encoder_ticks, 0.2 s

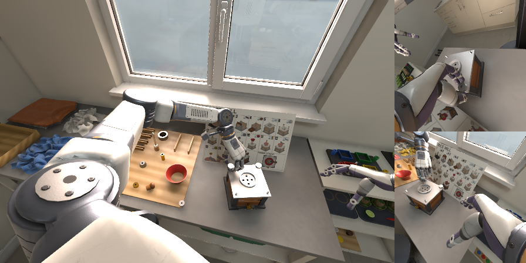R joints 54 21 -39 59 82 -78 -26, 632 -101 223, -34 26 -90, 61 79 0, 96, tips 15 -12 123, 21 106 124, 4 106 125, -13 107 122, -28 104 102. L joints 70 48 -95 75 122 -60 -88, 532 243 131, 0 1 -100, 15 99 1, 30, tips 15 -24 124, 24 -69 125, 6 -69 125, -10 -40 63, -21 -39 56. Torso joints 888. Base. Camera 110 56 754, 53 49 -69, 68 -74 0
2662,2284,1606,2717,2981,1157,1751,96,15,-12,123,21,106,124,4,106,125,-13,107,122,-28,104,102,2843,2595,965,2896,3434,1362,1043,30,15,-24,124,24,-69,125,6,-69,125,-10,-40,63,-21,-39,56,888,0,0,2048

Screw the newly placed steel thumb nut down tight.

2663,2284,1606,2715,2981,1157,1750,96,15,-12,123,21,106,124,4,106,125,-13,107,122,-28,104,102,2874,2679,887,3047,3350,1626,1395,30,15,-23,125,24,-69,125,6,-69,125,-10,-40,66,-21,-38,57,888,0,0,2048
